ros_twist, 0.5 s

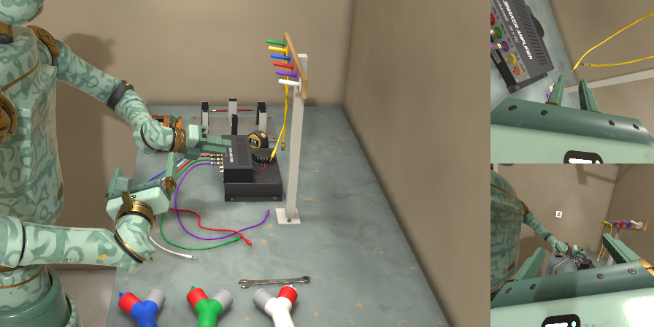R 389 -257 1136, 7 96 26, 91 -17 39, 110. L 561 187 963, 94 25 -25, 35 -52 78, 27. Base. Camera 506 -1424 1759, 6 88 -46, 100 -5 3

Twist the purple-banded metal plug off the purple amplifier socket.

right_twist: {linear: {x: 0.000, y: 0.000, z: 0.000}, angular: {x: 0.00, y: 0.00, z: 0.00}}
right_gripper: {position: 0.110}
left_twist: {linear: {x: -0.053, y: 0.043, z: -0.024}, angular: {x: -0.67, y: -0.15, z: 0.93}}
left_gripper: {position: 0.027}
cmd_vel: {linear: {x: 0.000, y: 0.000}, angular: {z: 0.000}}
